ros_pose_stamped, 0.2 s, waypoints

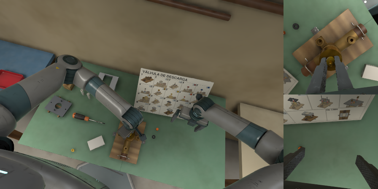R 534 -338 149, 0 0 -100, 0 -100 0, 128. L 379 -74 122, 0 0 -100, -93 37 0, 20. Base. Camera 165 -131 1037, 45 8 -89, 36 -93 10
right_pose: {position: {x: 0.5338, y: -0.3382, z: 0.1488}, orientation: {x: -1.000, y: 0.000, z: 0.001, w: 0.000}}
right_gripper: {position: 0.1280}
left_pose: {position: {x: 0.3792, y: -0.0741, z: 0.1216}, orientation: {x: 0.561, y: -0.828, z: -0.001, w: 0.001}}
left_gripper: {position: 0.0195}
base: {forward: 0.0000, left: 0.0000, turn_left: 0.000}

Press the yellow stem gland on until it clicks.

right_pose: {position: {x: 0.5339, y: -0.3379, z: 0.1488}, orientation: {x: -1.000, y: 0.000, z: 0.001, w: -0.001}}
left_pose: {position: {x: 0.3790, y: -0.0742, z: 0.1166}, orientation: {x: 0.561, y: -0.828, z: -0.001, w: 0.000}}
left_gripper: {position: 0.0005}
base: {forward: 0.0001, left: 0.0001, turn_left: 0.000}
